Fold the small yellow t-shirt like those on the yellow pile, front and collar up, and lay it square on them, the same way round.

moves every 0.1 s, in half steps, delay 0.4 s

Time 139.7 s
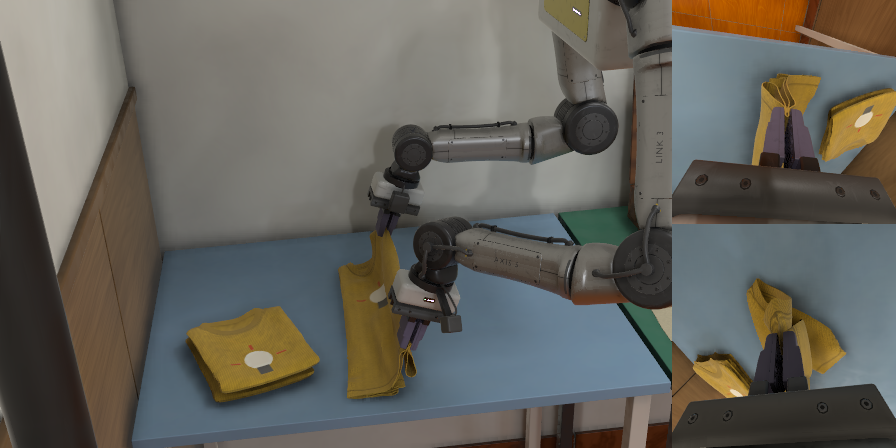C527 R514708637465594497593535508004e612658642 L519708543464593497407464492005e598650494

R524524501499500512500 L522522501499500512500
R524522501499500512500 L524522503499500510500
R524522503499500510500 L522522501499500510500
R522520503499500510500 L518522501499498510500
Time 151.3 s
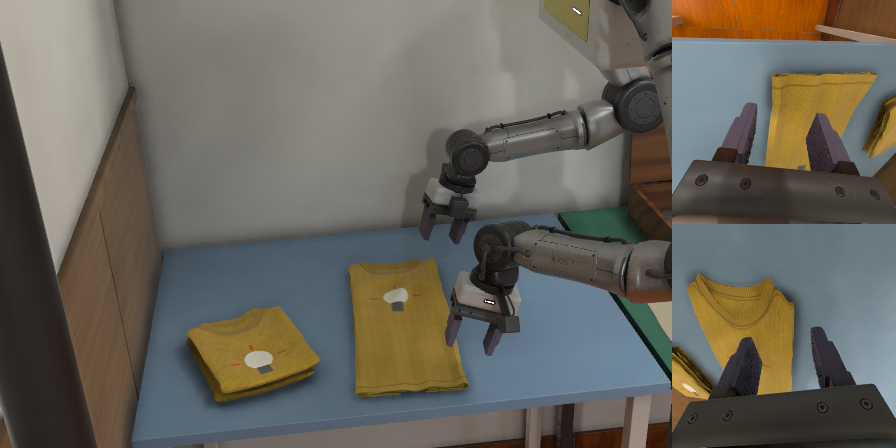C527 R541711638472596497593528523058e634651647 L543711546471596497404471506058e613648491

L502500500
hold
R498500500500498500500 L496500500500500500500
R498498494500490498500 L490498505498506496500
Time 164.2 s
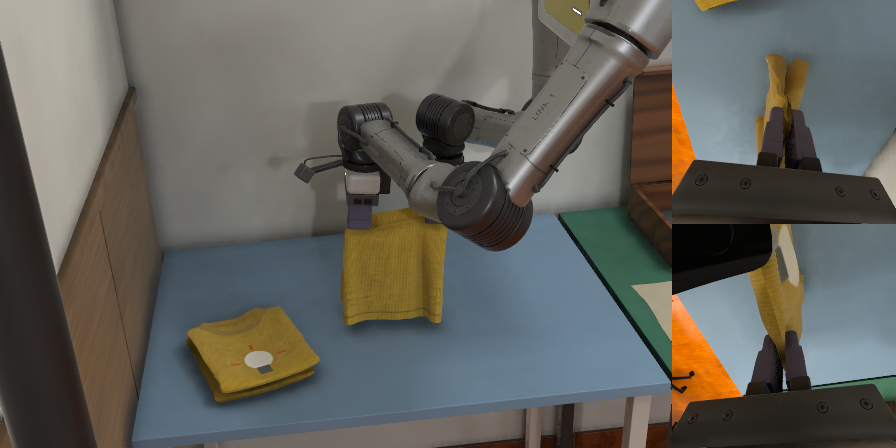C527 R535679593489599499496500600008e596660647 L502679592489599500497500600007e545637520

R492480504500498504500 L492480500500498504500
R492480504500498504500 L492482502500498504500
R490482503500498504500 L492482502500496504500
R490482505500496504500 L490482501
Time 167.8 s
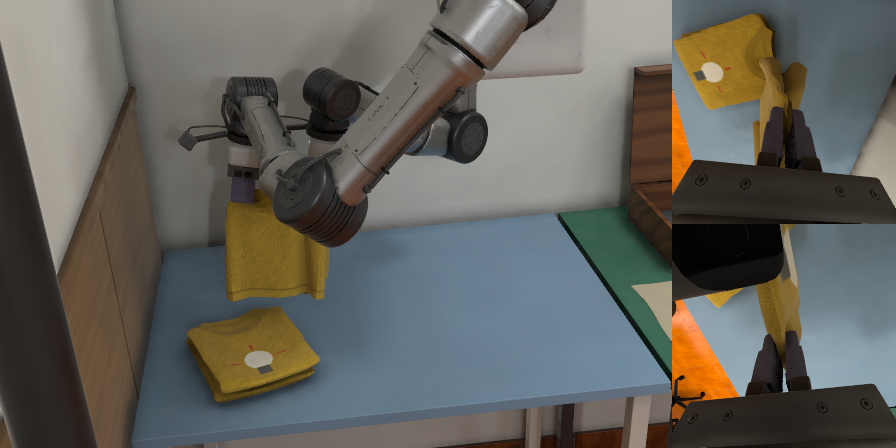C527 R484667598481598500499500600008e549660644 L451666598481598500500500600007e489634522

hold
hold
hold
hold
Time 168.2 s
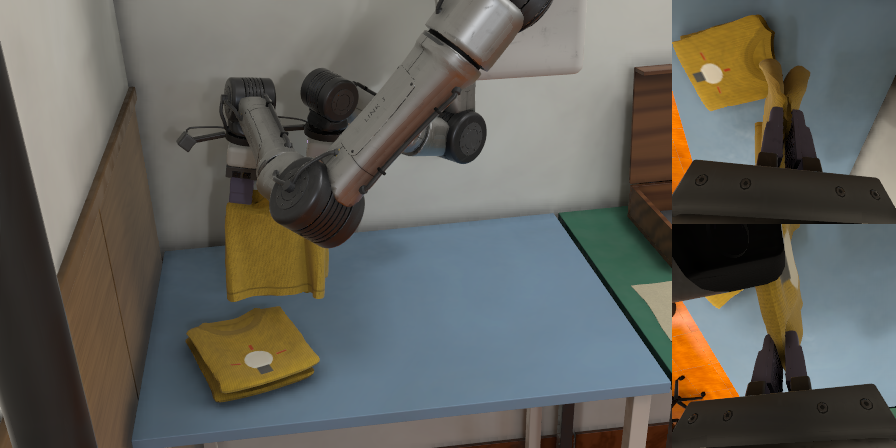C527 R485667598482598500499500600008e548660645 L452667598481598500500500600007e488634522

hold
R498500502 L498500500500498500500
R496500502502498502500 L494502500502496500500
R492500504502496504500 L490502499504496502500
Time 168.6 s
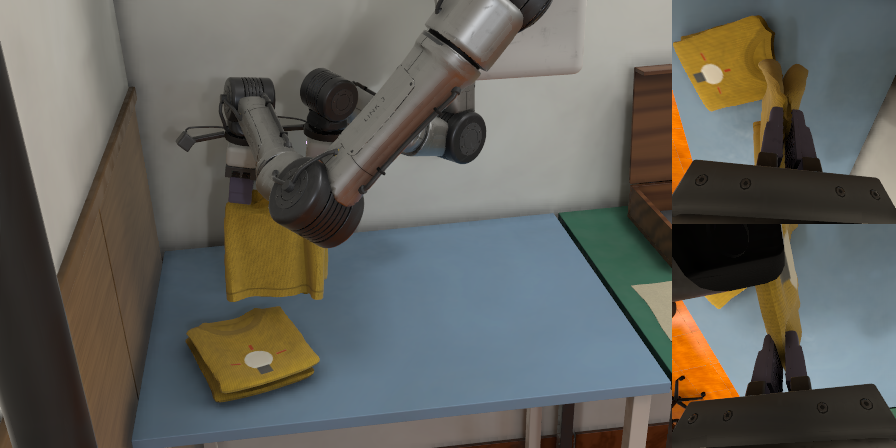C527 R485667598482598500499500600008e548660645 L452667598481598500500500600007e488634522

R488500505504494502500 L488502499504496502500
R486502507504494502500 L486502499504494502500
R483502509504492502500 L482504499504492502500
R481504511504492502500 L480504499504492504500
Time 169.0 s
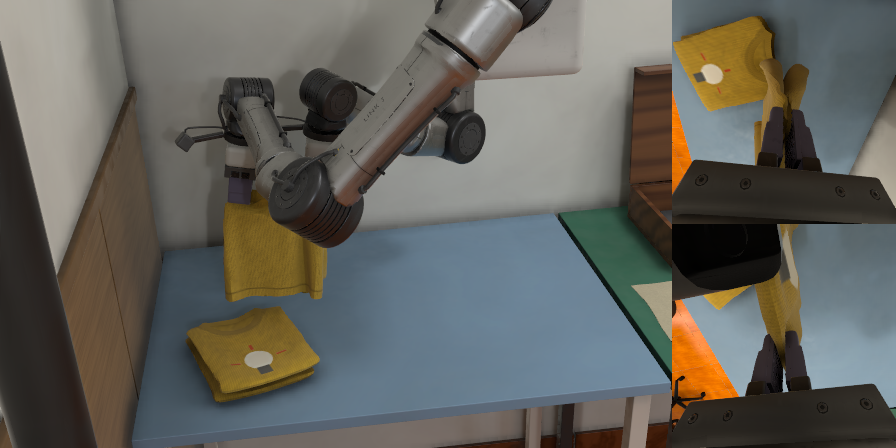C527 R484667598481598500499500600008e548660645 L451667598481598500498500600007e488634522

R479504511506490504500 L480504499506490504500
R475504511506490504500 L478502499506488504500
R475502511506488504500 L476504499506488504500
R473504512506488504500 L474504498508488504500
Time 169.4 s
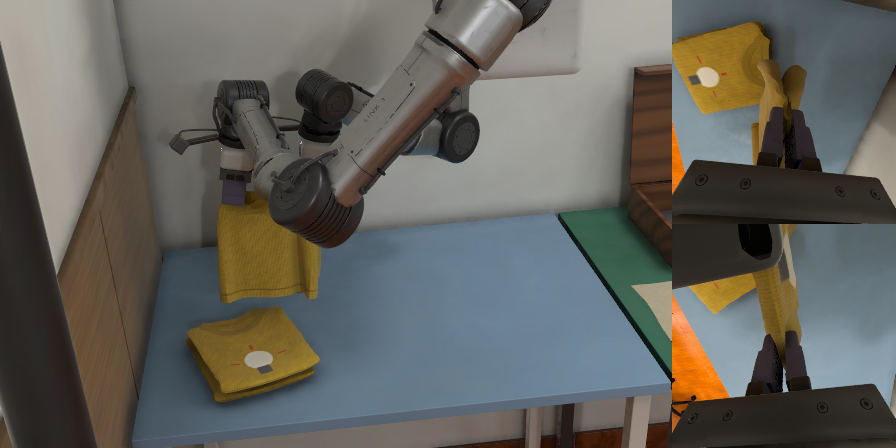C527 R481667600479598502494497600008e545660647 L448667598479598502494497600007e488634522

R473504512508488506500 L474504498508488504500
R471504512508488506500 L474504498508486506500
R471504512506486506500 L474504498506486506500
R471504514506486504500 L474506498506486506500
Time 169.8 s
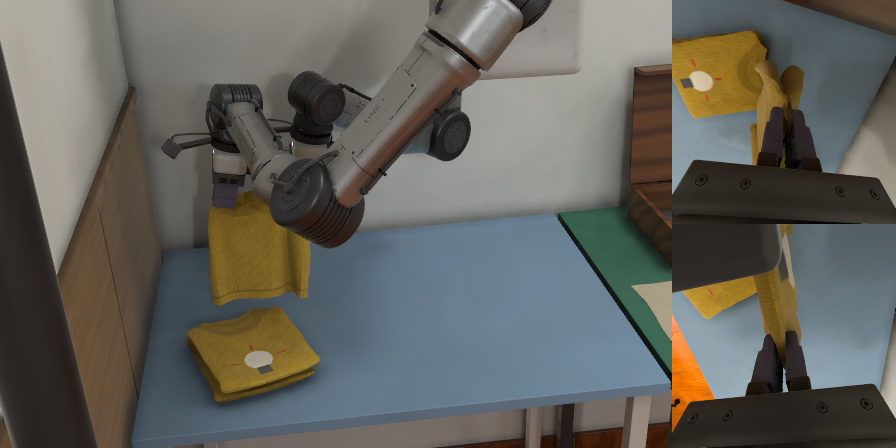C527 R477668602477597504487493599008e541660650 L444668598476597504487493599007e489634522

R471504512506486504500 L474504498506488506500
R471502510506488506500 L476504499508488506500
R473504512506488506500 L476504499506488506500
R475502513506488506500 L480504499506488506500
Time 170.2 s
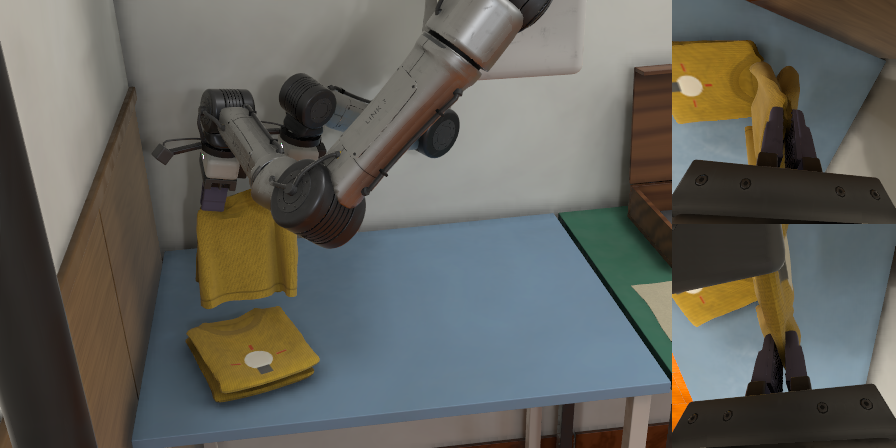C527 R471669605472596507479487597008e536659654 L438669597473596507478487597007e489634523

R477502511506488504500 L480504499504488506500
R479504509504490504500 L480504497504490504500
R480504507504492504500 L482504499504490504500
R484502507504492504500 L486502501504492504500
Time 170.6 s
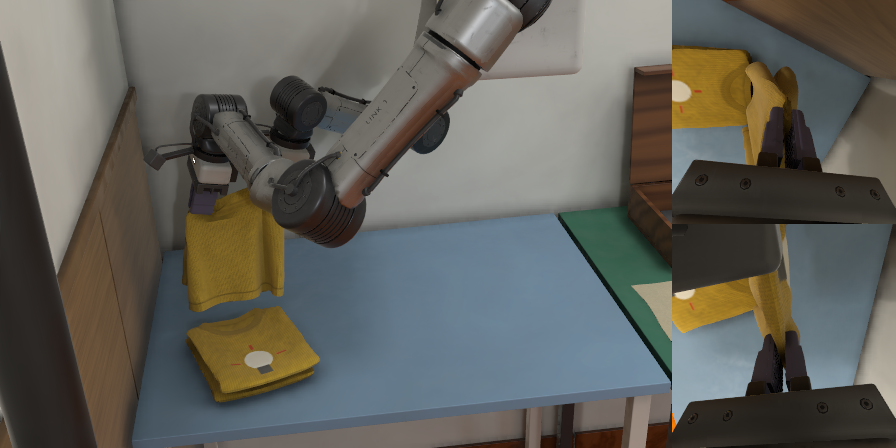C527 R465670607468594508471482594008e532658658 L433670597468594508471482594007e489635523

R486500505502492504500 L488502501504494504500
R490502505 L492500500502494502500
R492500504502496502500 L494500500502496502500
R496500502 L496500500
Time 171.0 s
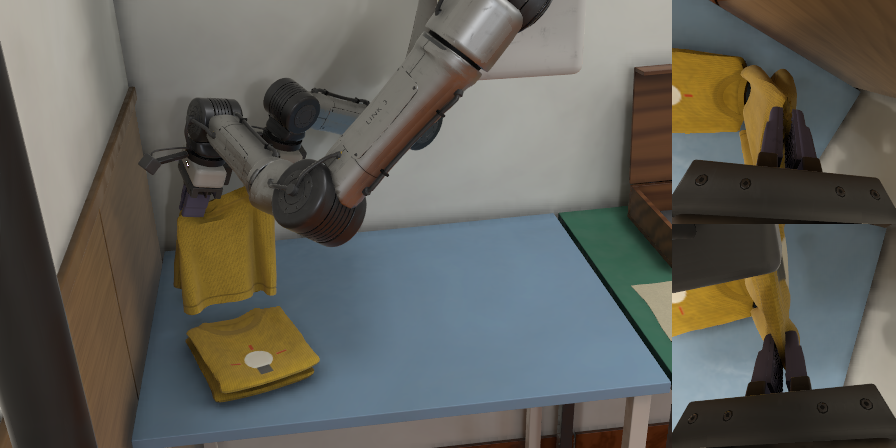C527 R460671609465593509465478591008e529657661 L429671597464593508464478591007e489635524

hold
hold
hold
hold
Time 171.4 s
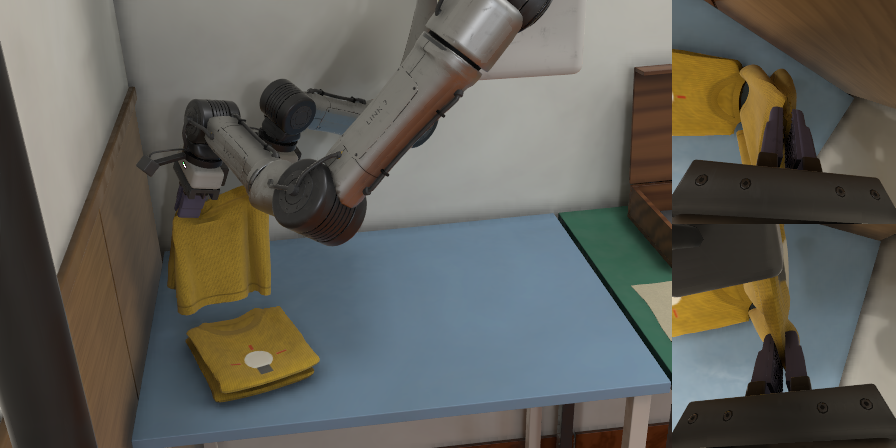C527 R458671610463592508462476589008e528656662 L428671597462592509461476589007e489635525

hold
hold
hold
hold
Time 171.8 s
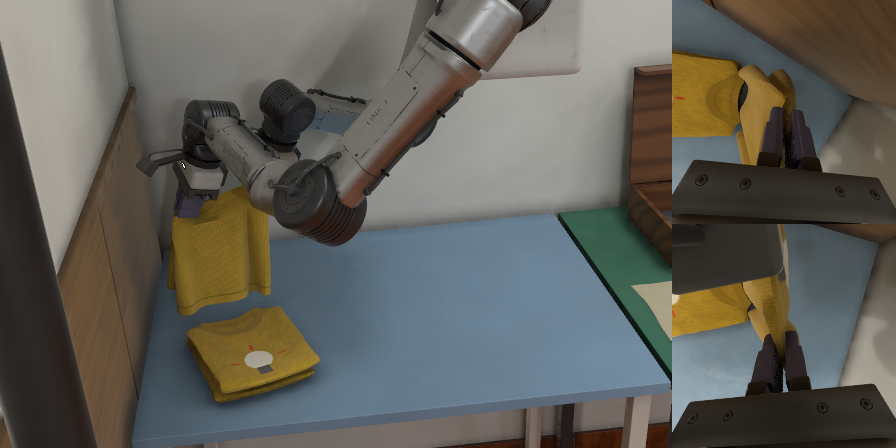C527 R458671611462592509461476589008e528656663 L427671597462592509461476589007e489635525

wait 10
R500506500 L500508500
R500514500502500500500 L500514500502498500500
R502518500 L500518498
R502516498504500502500 L500518498504500502500
R502516496504500502500 L500518496504500502500
R502514494504500502500 L502516494506500502500
R505512490506500502500 L503512490506500502500
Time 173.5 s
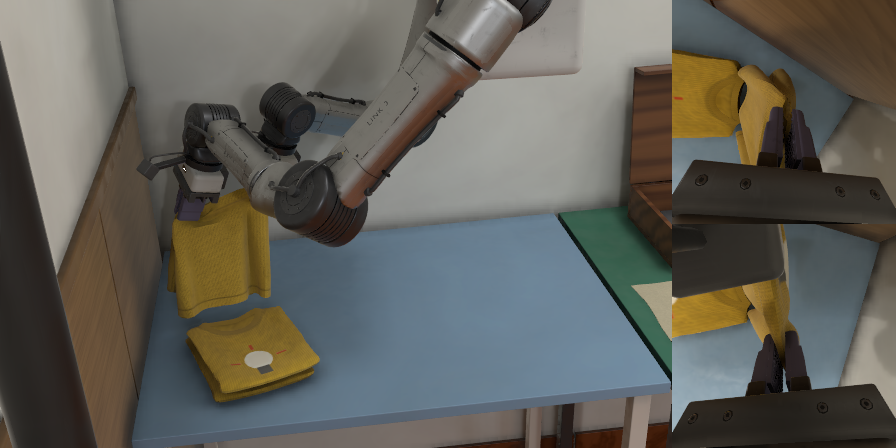C527 R458673611462592510461475589008e528656663 L427673597462592509461475589007e490635525

R507510484508500502500 L505510484508500502500
R507508480508500502500 L507510478508500502500
R509506479508500502500 L509508477508500502500
R509504477506500502500 L507506476506500502500
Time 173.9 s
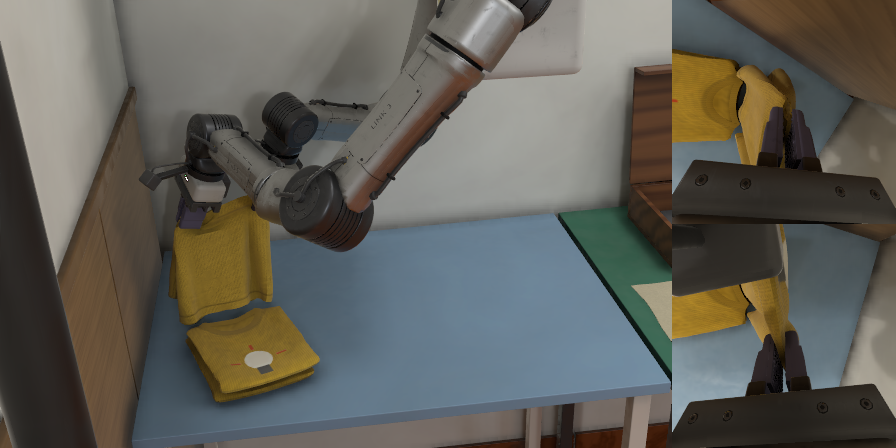C527 R458676610461591512462472588008e529657662 L428676596461591512462472588007e492637524

R510504475506500500500 L507504476506500500500
R510504473506500500500 L508504472506500500500
R508502472506500500500 L508502472506500500500
R510502473504500498500 L510504473506502498500
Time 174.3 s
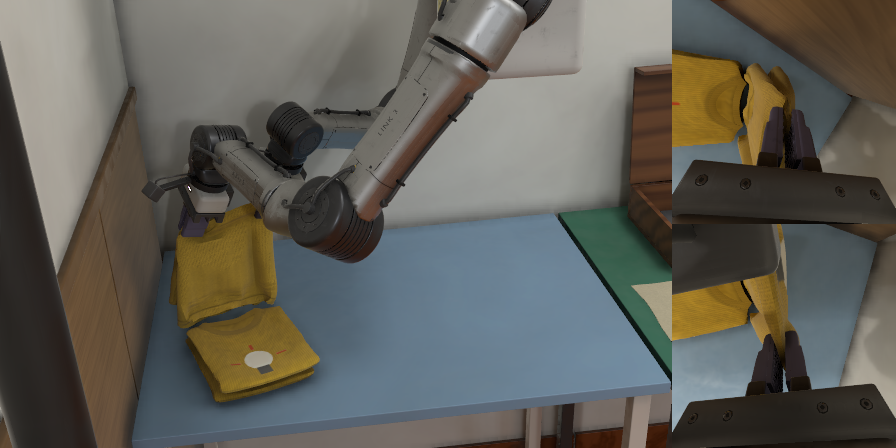C527 R460678606460590517463467587008e529657659 L429678592460590517462467586007e495639518

R510504475504502498500 L510506473e520506475
R510508473506502498500 L510508473504502498500
R510510473506502498500 L510510475506500498500
R508512472504502498500 L508514472506500498500
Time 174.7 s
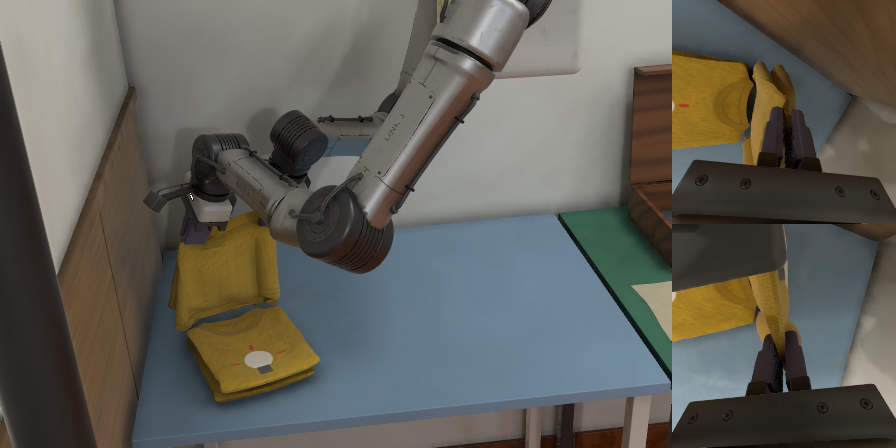C527 R461679600460589521463463585008e528657654 L431678587460589521462463585007e498639512

R510514475504502496500 L508514474504502496500
R510516475 L508514474504502496500
R510514475504500496500 L507514476504502496500
R507514476504502496500 L509516477504502498500
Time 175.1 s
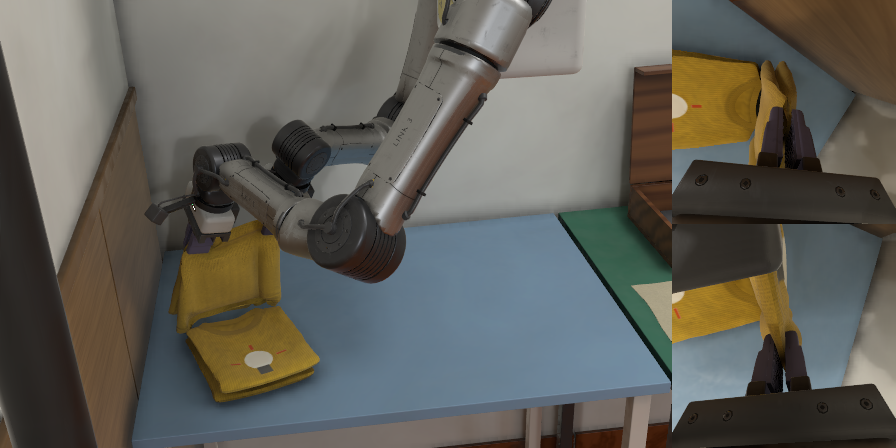C527 R463680594462589525463461584008e528657648 L433680581461589524463461584007e501640507

R507514476 L509516477504502498500
R507516478504502498500e495496482 L507516478504502498500
R509516479 L505516478504502496500
R507516480504500498500 L505516480
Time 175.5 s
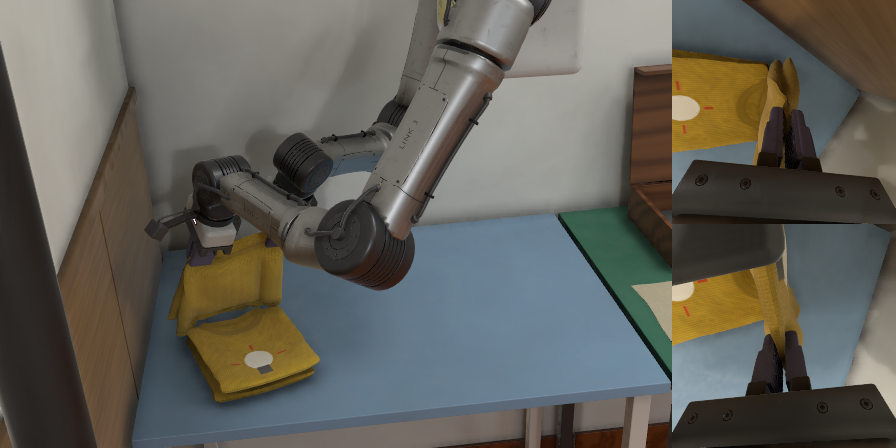C527 R465683589464589527463459584008e528657643 L434683576464589528463459584007e504640502

R507516482502502496500 L507516480502500498500
R507516482502502496500 L507516482502502498500
R505514482 L505516482504502498500
R505514484502500498500 L505514484
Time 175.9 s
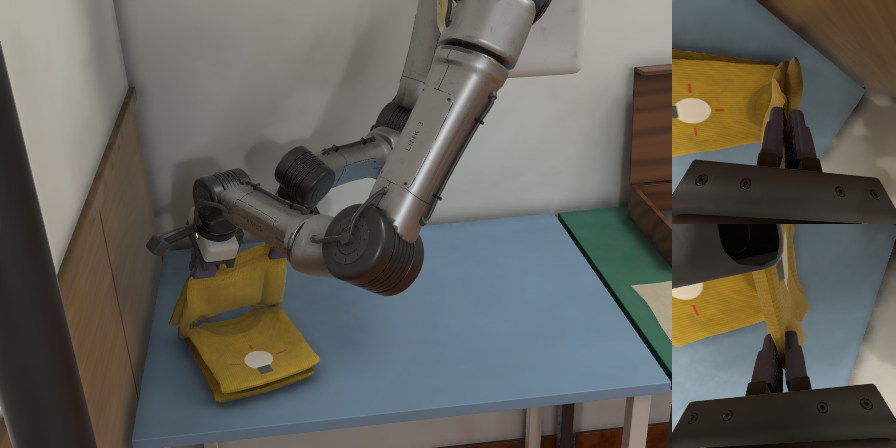C527 R466687585466589530464458583008e527656639 L436687571466589531464458583007e506640498

R505514484502500498500 L505514484502500498500
R505514486502500498500 L505514486
R503512486502502498500 L503514486502502498500
R505512488 L505512490502502498500
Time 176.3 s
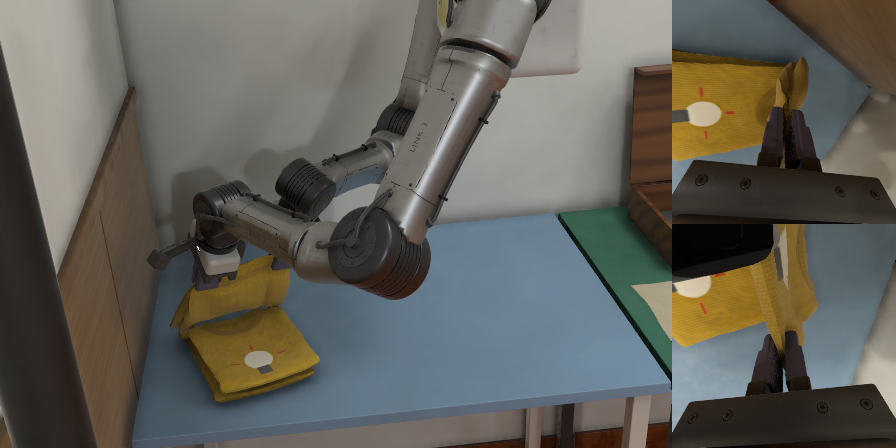C527 R468690581468589532464457583008e527655635 L437690568468589533464457583007e508640495

R505510490 L505510490502500498500
R502508496502500500500 L502506494
hold
hold
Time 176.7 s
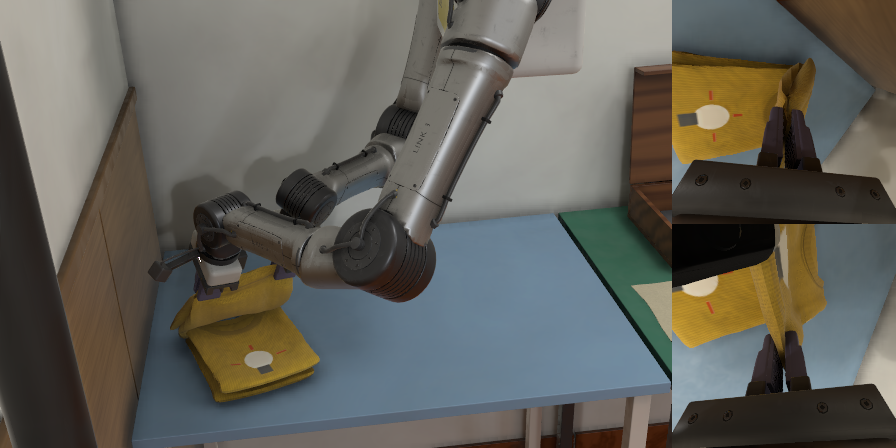C527 R469693578470589533464457583008e527655632 L438693565469589534464456583007e510639493

L500500500
hold
hold
hold
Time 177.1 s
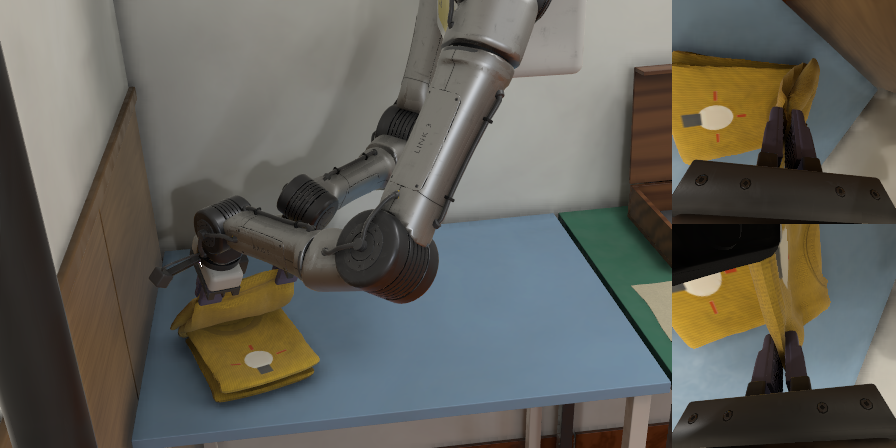C527 R469694577470589534464456582008e527654630 L438694564470589534464456582007e511639492

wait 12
L500500502 B500500501
R500500502 L498500504500502500500 B500500502
R500500506500502500500 L498500508 B500500504
R499500510 L497500512500502500500 B500500506
R497500510500504500500 L497500514500504500500 B500500508
R497500512 L497500516 B500500509
R497500514500504500500 L495500520502504500500 B500500511
R499500518500506500500 L495500524502504500500 B500500513
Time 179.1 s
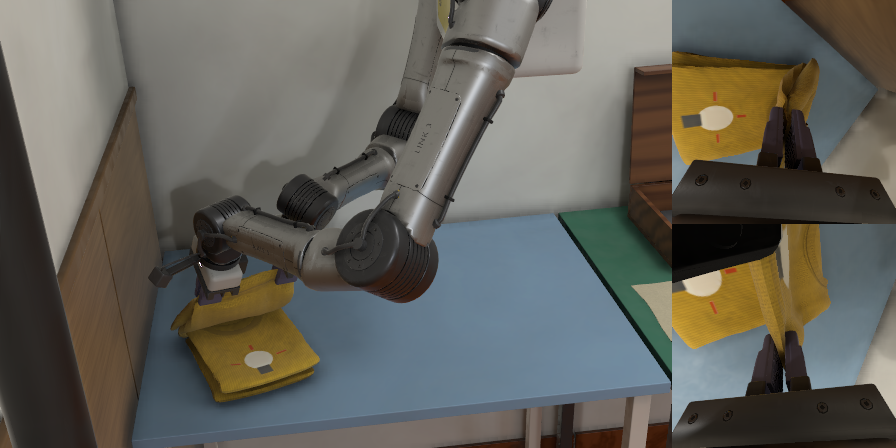C527 R469694577470589534464456582008e527655630 L438694564470589534464456582007e511639492

R499500520500506500500 L494500526500506500500 B500500514
R497500520500506500500 L494500526500506500500 B500500515
R497500522502506500500 L492500530500508500500 B500500517
R497500524502508500500 L492498532500508500500 B500500519
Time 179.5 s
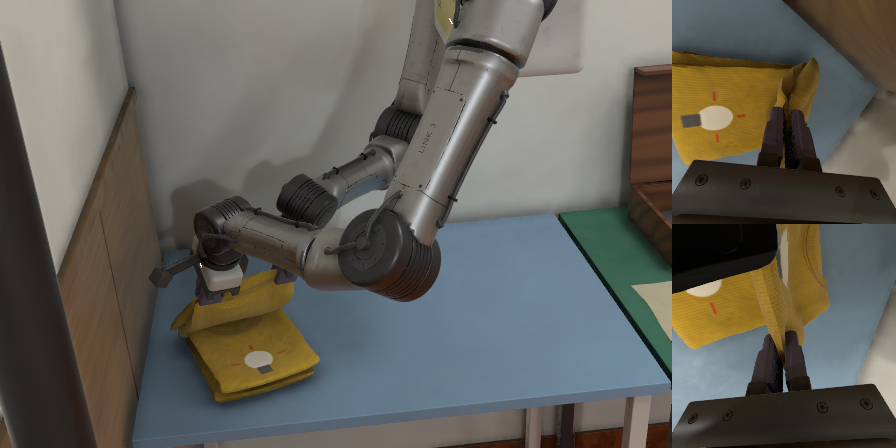C527 R469694577470589534464456582008e526655631 L438694564470589534464456582007e512640493

R496500526500508500500 L492498534500508500500 B500500520
R494500528500508500500 L492500536500508500500 B500500521
R494500528500508500500 L494500538500508500500 B500500522
R496500528500508500500 L492500540500508500500 B500500522
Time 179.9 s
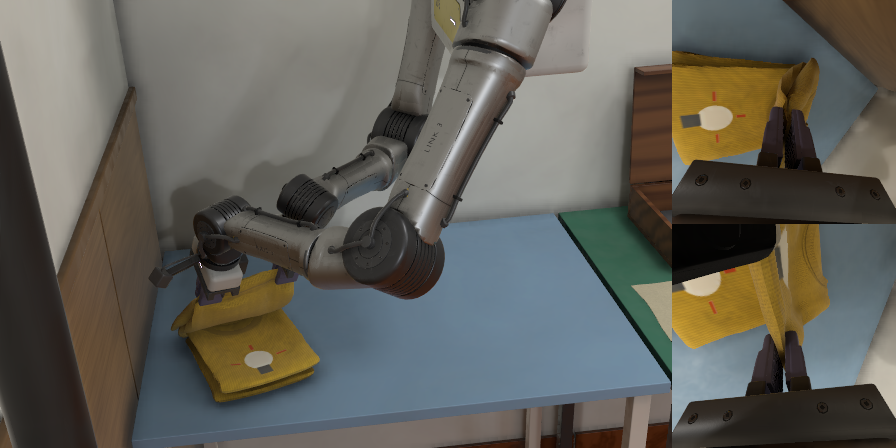C527 R469694577470589534464456582008e525656631 L438694564470589534464456582007e513640495

R496500530500510500500 L492500540500508500500 B500500523
R496500534500510500500 L489500543502510500500 B500500524
R494498532500510500500 L491500544502510500500e484504533 B500500525
R496500532502510500500 L492500542500510500500 B500500525
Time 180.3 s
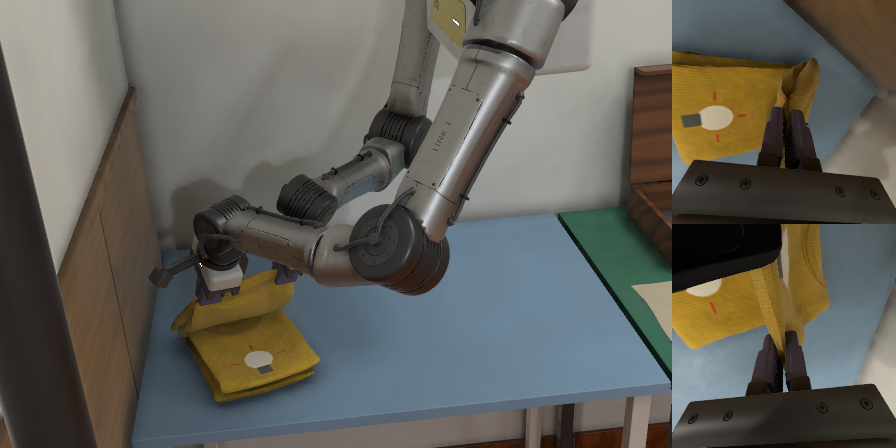C527 R469694577470589534464456582008e524656632 L438694564470589534464456582007e515640497

R494500532502510500500 L491500544500510500500 B500500526
R496500534500510500500e499504524 L489500543500510500500 B500500526
R494500534500510500500 L489498543500510500500 B500500526
R494500536500510500500 L491500546500510500500 B500500526
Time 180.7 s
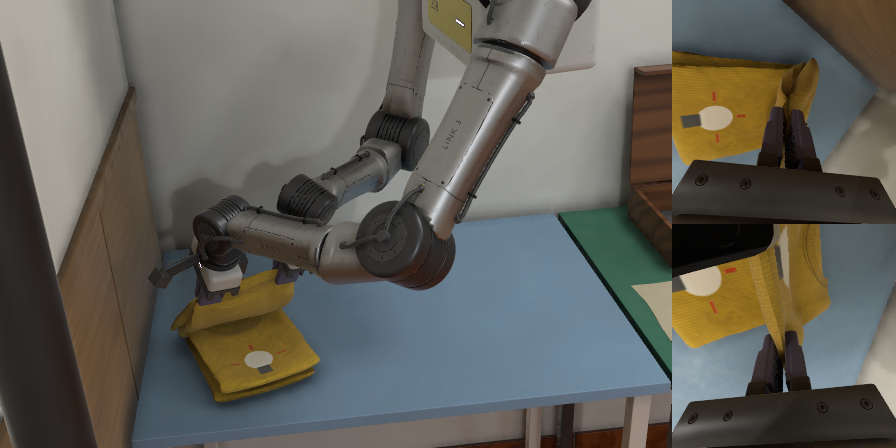C527 R469694577470589534464456583008e522657633 L438694564470589535464456582007e517640500

R496500534500510500500 L491500544500510500500 B500500525
R496500532500510500500 L489500543500510500500 B500500525
R494500532500510500500 L490498541500510500500 B500500525
R494500532500510500500 L492500542500508500500 B500500524
